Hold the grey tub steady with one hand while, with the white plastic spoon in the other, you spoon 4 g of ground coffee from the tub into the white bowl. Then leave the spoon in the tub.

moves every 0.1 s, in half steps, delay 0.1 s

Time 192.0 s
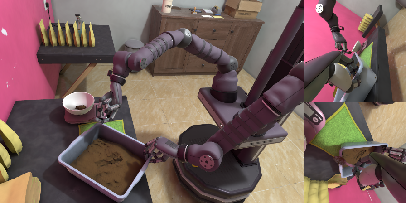C538 R461636394429533437557579478000t523570622i522572642m504572640r491530561l479531556e553585494 L518663369444583500562541433000t515467639i523451640m506453640r491463558l477465552e620556369

R553516410520484513500
R553516410522484514500
R553514415520484513500
R545512426517488511500
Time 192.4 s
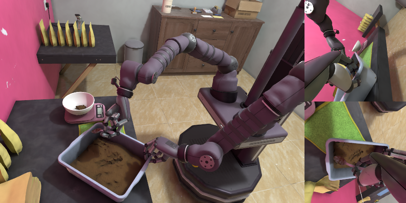C538 R470640378433536435552585494000t523570622i522572642m504572640r491530561l479531556e557587480 L518663369444583500562541433000t515467639i523451640m506453640r491463558l477465552e620556369

R535508446514490507500
R520504470
hold
hold
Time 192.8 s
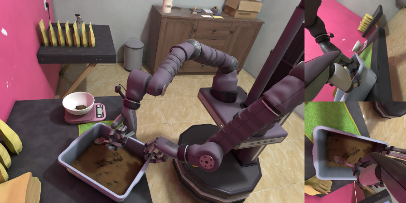C538 R475642369435538434548588504000t523570622i521572642m504572640r491530561l479531556e559589473 L518663369444583500562541433000t515467639i523451640m506453640r491463558l477465552e620556369

R501498503499500502500
hold
hold
R505512494
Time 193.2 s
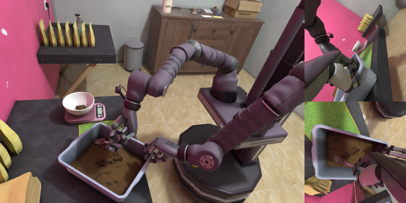C538 R476642368435538434547588504000t523570622i522572642m504572640r491530561l479531556e559589472 L518663369444583500562541433000t515467639i523451640m506453640r491463558l477465552e620556369

R509530487
R514554478497500496500
R514566478495500493500
R508564484493500487500
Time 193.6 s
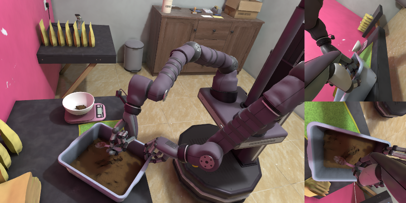C538 R477648365435538434548587503000t523570622i522572642m504572640r491530561l479531556e559593470 L518663369444583500562542433000t515467639i523451640m506453640r491463558l477465552e619556369

R500550496491500486500
R492538507494500490500
R487534511496500495500
R485526512
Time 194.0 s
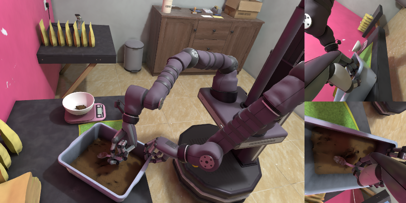C538 R477657364438540433554584500000t523570622i522572642m504572640r491530561l479531556e558598469 L518663369444583500562541433000t515467639i523451640m506453640r491463558l477465552e620556369

R478520516498500504500
R475510519499500506500
R474508520498502508500
R472504519498502508500
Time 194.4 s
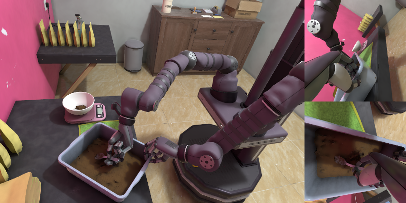C538 R473661366438539432553585499000t523570622i522572642m504572640r491530561l479531556e556602470 L518663369444583500562541433000t515467639i523451640m506453640r491463558l477465552e620556369

R472502519499502511500
R477500518503500515500
R486498511510500521500
R496496503516502526500
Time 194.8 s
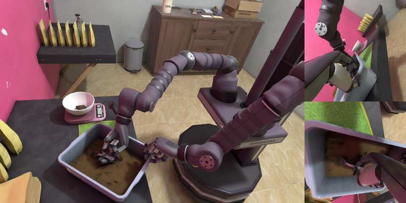C538 R467662370434534433546589499000t523570622i522572642m504572640r491530561l479531556e555601471 L518663369444583500562541433000t515467639i523451640m506453640r491463558l477465552e620556369

R505494498520502531500
R512486495521500533500
R513478496522498532500
R514460498519496528500
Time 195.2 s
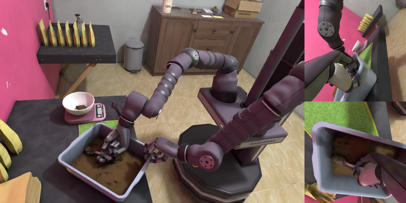C538 R468662369429530436532594509000t523570622i521572642m504572640r491530561l479531556e559597468 L518663369444583500562542433000t515467639i523451640m506453640r491463558l477465552e620556369

R513444500516494522500
R516422504510492516500
R517412502508490511500
R517418502505492507500
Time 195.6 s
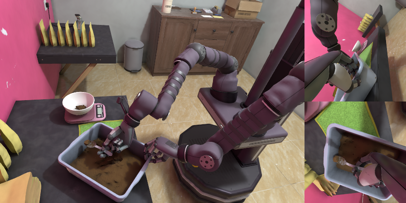C538 R470650369427525436516597520000t523570622i521572642m504572640r491530561l479531556e564585467 L518664369444583500562542433000t515467639i523451640m506453640r491463558l477465552e619556369

R513436502503494504500
R508462502
hold
hold
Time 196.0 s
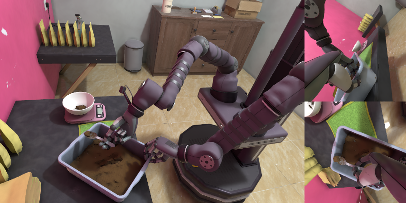C538 R472640369429524434513597522000t523570622i521572642m504572640r491530561l479531556e565581469 L518663369444583500562542433000t515467639i523451640m506453640r491463558l477465552e619556369

hold
hold
hold
hold
